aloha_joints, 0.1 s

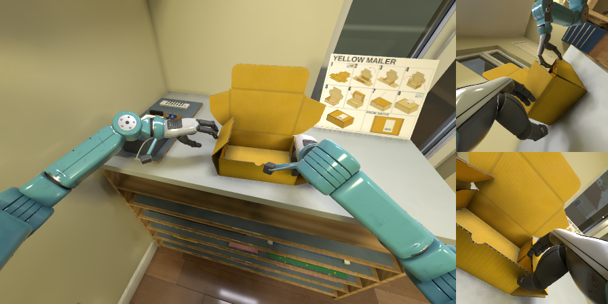R joints 59 19 -54 118 4 -102 59, 547 -81 957, 31 -3 -95, 95 -6 31, 50, tips 14 15 125, 21 72 125, 2 88 125. L joints 44 50 -29 97 109 -44 -67, 579 199 959, 48 -43 -76, -22 78 -58, 55, tips 15 -12 124, 21 -81 125, 4 -82 125. Torso joints 254. Base. Head 14 43. Camera 168 21 1314, 71 18 -68, 25 -97 0
[0.768, 0.874, -0.508, 1.689, 1.894, -0.767, -1.171, 0.57, 0.015, -0.012, 0.124, 0.021, -0.081, 0.125, 0.004, -0.082, 0.125, 1.029, 0.331, -0.942, 2.065, 0.077, -1.787, 1.024, 0.52, 0.014, 0.015, 0.125, 0.021, 0.072, 0.125, 0.002, 0.088, 0.125, 0.254, 0.000, 0.000, 0.000, 0.251, 0.748]

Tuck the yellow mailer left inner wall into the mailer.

[0.794, 0.837, -0.568, 1.707, 1.851, -0.710, -1.149, 0.59, 0.015, -0.011, 0.124, 0.021, -0.084, 0.125, 0.004, -0.083, 0.125, 1.020, 0.332, -0.940, 2.046, 0.097, -1.773, 1.021, 0.36, 0.015, 0.018, 0.124, 0.021, 0.073, 0.125, 0.004, 0.081, 0.125, 0.255, 0.000, 0.000, 0.000, 0.252, 0.748]
